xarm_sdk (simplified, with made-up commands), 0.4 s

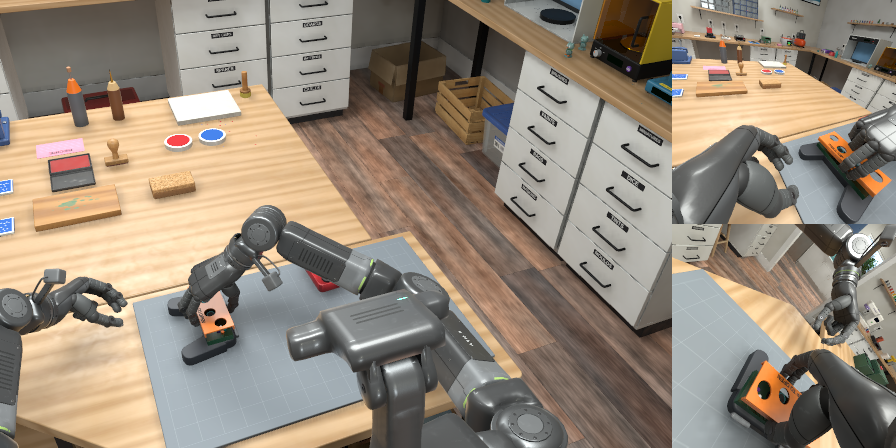R 625 32 930, 18 0 -98, 8 100 2, 53, tips 15 13 124, 24 81 126, 6 81 126, -10 43 55, -22 42 51. L 665 199 970, -18 -68 -71, -96 26 -1, 27, tips 14 -26 124, 24 -67 125, 6 -67 125, -10 -40 66, -21 -39 60. Base. Camera -254 264 1841, 69 -39 -61, -47 -88 3
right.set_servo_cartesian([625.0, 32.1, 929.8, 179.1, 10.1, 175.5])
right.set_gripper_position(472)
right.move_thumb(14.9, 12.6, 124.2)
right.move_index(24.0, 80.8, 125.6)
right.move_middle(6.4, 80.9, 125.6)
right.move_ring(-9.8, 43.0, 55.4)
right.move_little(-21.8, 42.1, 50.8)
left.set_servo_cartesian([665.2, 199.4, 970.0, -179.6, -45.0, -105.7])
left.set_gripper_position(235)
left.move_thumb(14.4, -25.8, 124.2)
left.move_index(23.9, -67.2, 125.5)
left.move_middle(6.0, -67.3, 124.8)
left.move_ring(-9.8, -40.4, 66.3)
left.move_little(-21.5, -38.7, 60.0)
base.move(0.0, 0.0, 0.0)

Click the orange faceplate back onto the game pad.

right.set_servo_cartesian([625.5, 29.9, 929.5, 179.0, 10.0, 175.5])
right.set_gripper_position(338)
right.move_thumb(16.9, 26.6, 123.2)
right.move_index(23.2, 74.7, 125.2)
right.move_middle(5.4, 73.9, 124.6)
right.move_ring(-10.0, 42.9, 55.0)
right.move_little(-21.3, 42.1, 51.1)
left.set_servo_cartesian([664.9, 197.0, 970.4, -179.5, -45.0, -105.7])
left.set_gripper_position(236)
left.move_thumb(14.5, -25.8, 124.2)
left.move_middle(6.0, -67.4, 124.7)
left.move_ring(-9.9, -40.5, 66.4)
left.move_little(-21.3, -38.6, 59.9)
